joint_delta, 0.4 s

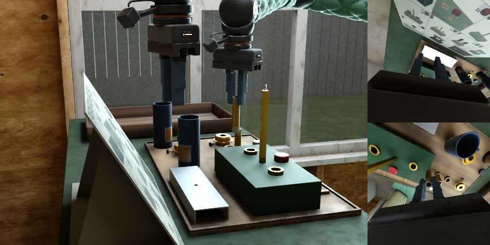R joints 104 8 -102 86 -76 82 14, 767 198 190, 0 0 -100, 88 -47 0, 17. L joints 111 58 -107 84 101 -92 -118, 851 512 253, 0 0 -100, 61 -79 0, 29. Torso joints 614. Camera 690 1215 388, 19 -95 -24, -98 -20 -1

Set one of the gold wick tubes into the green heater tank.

R486471509518486492428494 L500499500499500500500500
